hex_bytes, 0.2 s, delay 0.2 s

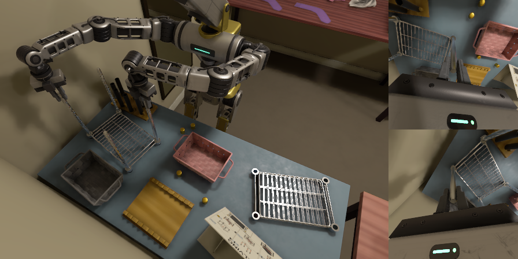R -585 674 640, 0 100 0, 93 0 38, 17. L -213 673 594, 0 100 0, 82 0 -58, 17. Base. Camera 986, -2 82 57, 100 2 0

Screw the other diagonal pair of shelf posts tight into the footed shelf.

8008008008037FC852E3E800800800806800842E50800800800
